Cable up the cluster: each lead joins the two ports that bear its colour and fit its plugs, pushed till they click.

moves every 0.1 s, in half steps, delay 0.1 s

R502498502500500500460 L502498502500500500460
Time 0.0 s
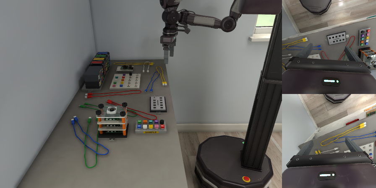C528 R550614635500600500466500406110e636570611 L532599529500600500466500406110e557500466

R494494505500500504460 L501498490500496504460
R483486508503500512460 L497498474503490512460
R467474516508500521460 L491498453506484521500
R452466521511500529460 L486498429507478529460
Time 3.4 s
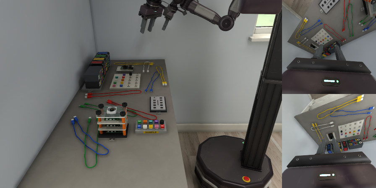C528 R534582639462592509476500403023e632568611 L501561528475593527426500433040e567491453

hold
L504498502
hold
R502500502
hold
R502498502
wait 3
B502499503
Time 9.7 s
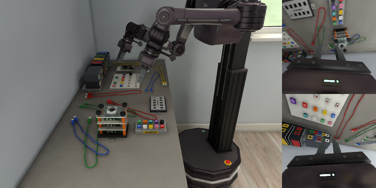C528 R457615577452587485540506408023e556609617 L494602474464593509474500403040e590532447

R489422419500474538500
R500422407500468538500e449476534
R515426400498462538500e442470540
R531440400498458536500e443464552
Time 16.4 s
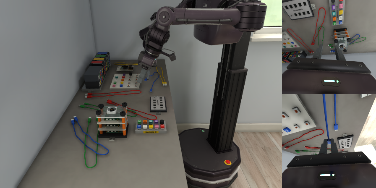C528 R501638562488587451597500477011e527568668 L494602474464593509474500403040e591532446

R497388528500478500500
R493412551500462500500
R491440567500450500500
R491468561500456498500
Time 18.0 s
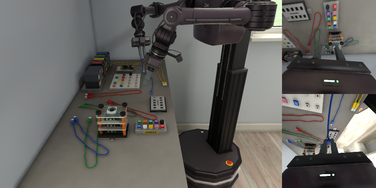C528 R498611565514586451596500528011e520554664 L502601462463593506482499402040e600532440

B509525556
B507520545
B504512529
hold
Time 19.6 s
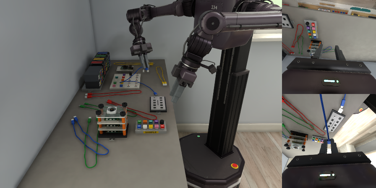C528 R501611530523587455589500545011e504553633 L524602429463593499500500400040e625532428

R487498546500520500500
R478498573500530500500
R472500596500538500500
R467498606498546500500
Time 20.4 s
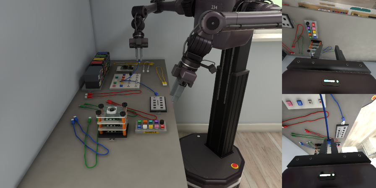C528 R491611563498587450600500497011e528543663 L524602429463593499500500400040e625532428

R464500611500548500500
R466498610500548500500e575464528
R466498610500548500500
R464498611500548500500
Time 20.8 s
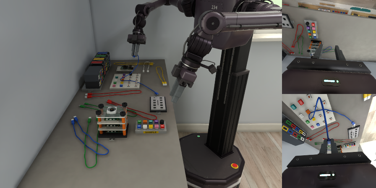C528 R483610588481587454592500461011e547532672 L524602429463593499500500400040e624532428

R466500610502548500500
R466498610502548502500
R465498608500548502500e537490504
R465500608500548500500e525500503
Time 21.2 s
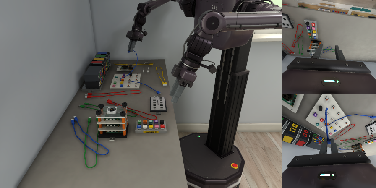C528 R473610615463587466568500427011e562526675 L524602429463593499500500400040e624532428

R465504608500548500500
R465516608500546500500
R467528604502544500500
R468542598502540500500
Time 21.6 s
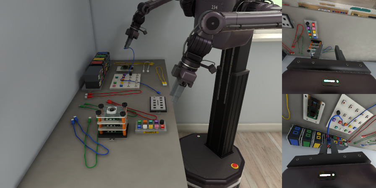C528 R465613639454587481538500407011e564526675 L524602429463593499500500400040e624532428

R472556592500536502500
R475572583500532502500
R478580575500528500500
R479586569500524500500
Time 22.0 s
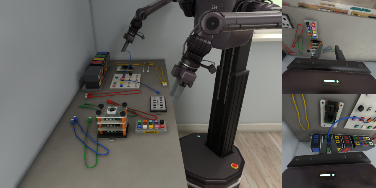C528 R459625657451587492515500401011e559528675 L524602429463593499500500400040e624532428

R475586563500522500500
R459578545502516500500
R444566526502510502500
R449546510
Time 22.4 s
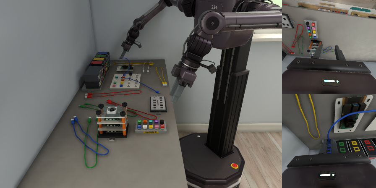C528 R452643671450587501498500400011e546535672 L524602430463593499500499400040e624532428

R464526500500500500500
R483510496
R498500496
hold
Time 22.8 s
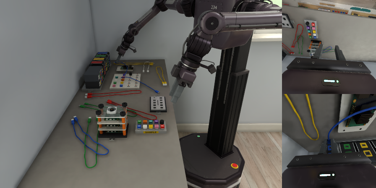C528 R443651673450587502496500400011e536541668 L524602429463593499500500400040e624532428

R502498498
R500498498
R488498497
R477498494
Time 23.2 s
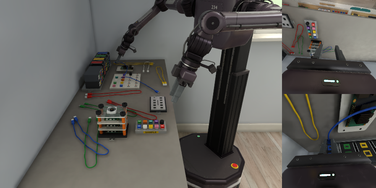C528 R443651672450587502496500400011e536542668 L524602430463593499500499400040e624532428

R473496495
R478496498
R488496501
hold
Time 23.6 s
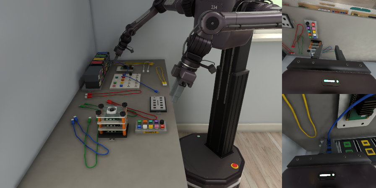C528 R438651672450587502496500400011e533544666 L524602429463593499500500400040e624532428

hold
hold
R502498498
hold
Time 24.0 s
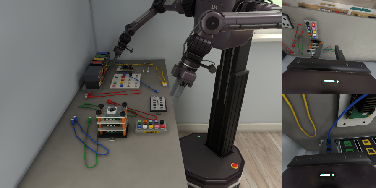C528 R437651672450587502496500400011e532544666 L524602430463593499500499400040e624532428

R502498496
hold
hold
hold
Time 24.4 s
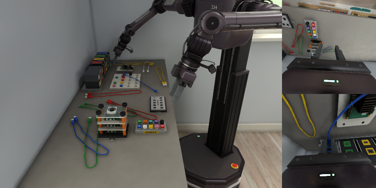C528 R437651671450587502496500400011e532544666 L524602430463593499500500400040e624532428

R500498500
R498496502500500502500
R496496504
R494496505
R492498501
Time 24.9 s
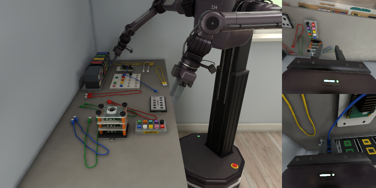C528 R436651672450586502496500400011e532545665 L524602430463593499500500400040e624532428

R490498499
R490498497
R486496500
R482498500
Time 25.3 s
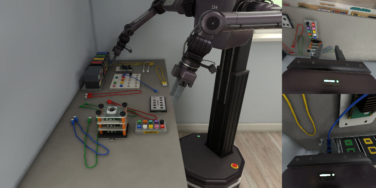C528 R435651672450587502496500400011e530546664 L525602429462593499500500400040e624532428

R478498500
R474498501
R470498501
R468498501
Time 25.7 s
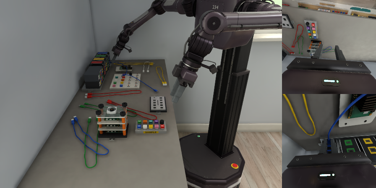C528 R434651672452588502497500400011e528547663 L525602429462593500500500400040e624532428

R472496501
R468496501
R462496502
R498504502500500500500
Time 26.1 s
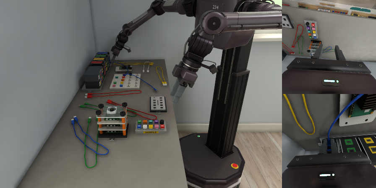C528 R433651672453588502497500400011e527548662 L525602429462593500500500400040e624532428

hold
hold
hold
hold
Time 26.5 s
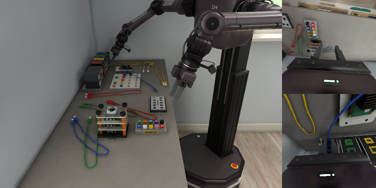C528 R433651672454589502497500400011e528547663 L524602429463593500500500400040e624532428

hold
R500502500
R504502500
hold
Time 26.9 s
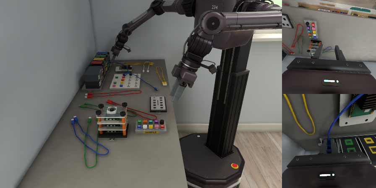C528 R433651672453588502497500400011e528547663 L524602429463593499500500400040e624532428

R506502499
hold
hold
hold
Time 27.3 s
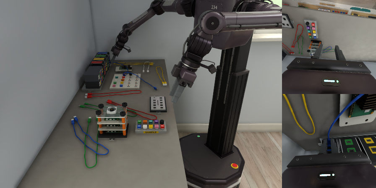C528 R433651672452588502497500400011e529546663 L524602429463593499500500400040e624532428

hold
hold
hold
hold
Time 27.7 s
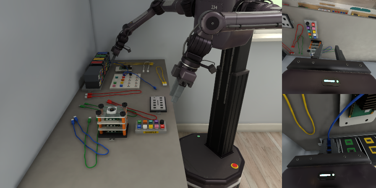C528 R433651672452588501497500400011e529546663 L524602429463593499500500400040e624532428

hold
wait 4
R506502501500500498510
R506502501500500498505
hold
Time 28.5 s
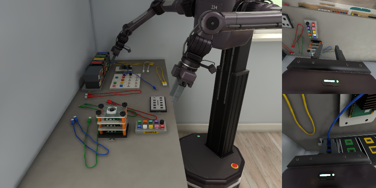C528 R433651672452588501497500400011e529546663 L524602429463593499500500400040e624532428

hold
hold
hold
hold
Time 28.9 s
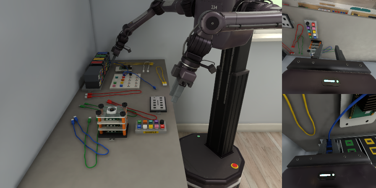C528 R434652672453588501497500400016e529547663 L524602430463593499500499400040e624532428

hold
R508488499
R516472498
R531454489500492500511
R547440471500478500500
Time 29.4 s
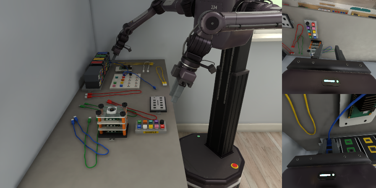C528 R435649672453588501497500400016e531545665 L524602430463593499500499400040e624532428

R557438450500462502500
R563448429500446502500
R563464417498438500500
R567478410498438500500
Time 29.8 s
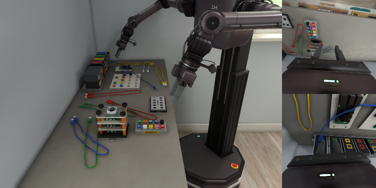C528 R446637662454588489524500403027e544536671 L525602430463593499500499400040e624532428

R567488410498442500500
R569492410498444500500e521492506
R568496408500444500500
R568496408500446500500
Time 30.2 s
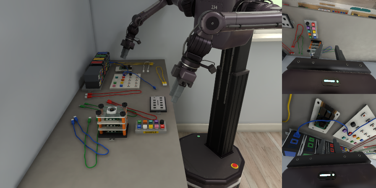C528 R461634642463588469564500423027e551532673 L524602429463593499500500400040e624532428

R571498410498446500500
R569498410498446500500
R569500410498448500500
R569500410498448500500
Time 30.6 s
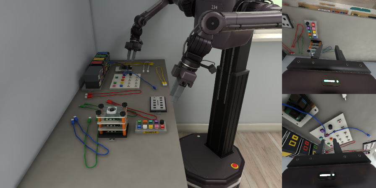C528 R477633620481587455592500460027e551530673 L524602429463593499500500400040e624532428

R569498410498446498500
R569500410500446498500
R569504410500448500500
R569508412498450500500
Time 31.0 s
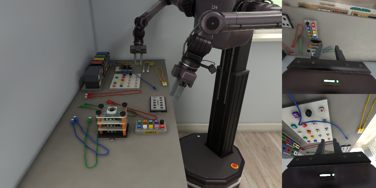C528 R492634599501587451600499500027e544534671 L524602429463593499500500400040e624532428

R567514412498452500500
R565522412500454500500
R560534423500460500500
R550550438500468500500
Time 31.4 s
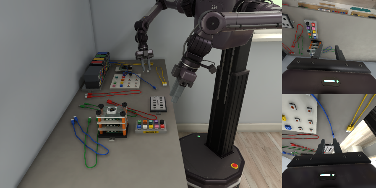C528 R507638580518587454593500536027e531544665 L524602429463593499500500400040e624532428

R534554460500478500500
R516546482
R504530498
R502512502500500500500
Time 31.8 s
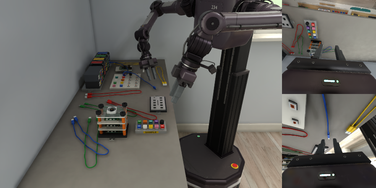C528 R512648572525587456587499548027e526550661 L524602429463593499500500400040e624532428

hold
hold
hold
R500498502
hold
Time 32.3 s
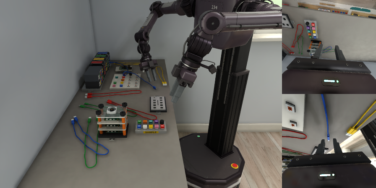C528 R512650572525587457587499549027e525551660 L524602429463593499500500400040e624532428

R500498504
R503498506
hold
hold
